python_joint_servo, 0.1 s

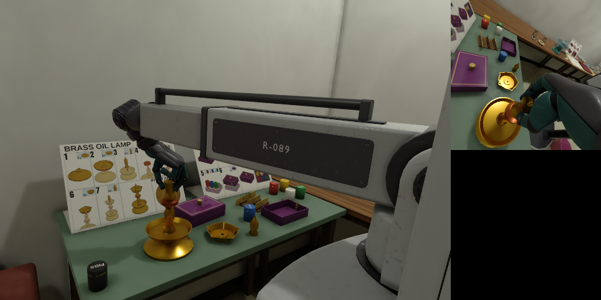R joints -21 89 189 -28 -111 131, 655 131 201, 6 1 -100, -41 -91 -3, 24, tips 14 28 122, 24 66 123, 6 67 123, -8 28 64, -18 31 56. Torso joints 694. Base. Camera -84 381 493, 84 -49 -22, -49 -87 6
arm.servo_j([-0.359, 1.556, 0.189, -0.483, -1.945, 2.280])
arm.gripper.move(0.024)
arm.move_thumb(0.014, 0.028, 0.122)
arm.move_index(0.024, 0.066, 0.123)
arm.move_middle(0.006, 0.067, 0.123)
arm.move_ring(-0.008, 0.028, 0.064)
arm.move_little(-0.018, 0.031, 0.056)
torso.move(0.694)
base.move(0.000, 0.000, 0.000)

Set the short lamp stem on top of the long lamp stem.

arm.servo_j([-0.389, 1.551, 0.161, -0.599, -1.800, 1.938])
arm.gripper.move(0.028)
arm.move_thumb(0.014, 0.025, 0.122)
arm.move_index(0.024, 0.069, 0.123)
arm.move_middle(0.006, 0.070, 0.123)
arm.move_ring(-0.008, 0.029, 0.064)
arm.move_little(-0.017, 0.031, 0.056)
